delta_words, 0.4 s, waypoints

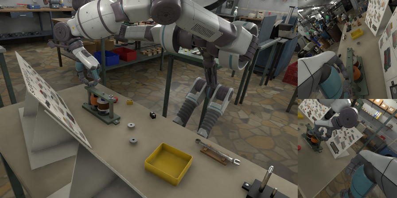R -396 310 1143, 0 100 0, -37 0 -93, 51, tips 21 22 153, 30 93 155, 6 94 154. L -248 400 858, 0 100 0, -93 0 37, 0, tips 24 -44 133, 28 -71 136, 9 -55 79. Base. Camera 514, 3 47 88, 100 -7 0

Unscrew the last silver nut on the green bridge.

R down 1 near 1 close 1t500500500i500500500m500500500 L right 2 down 2 near 2 cw 29 open 2t500502500i500498500m500500500
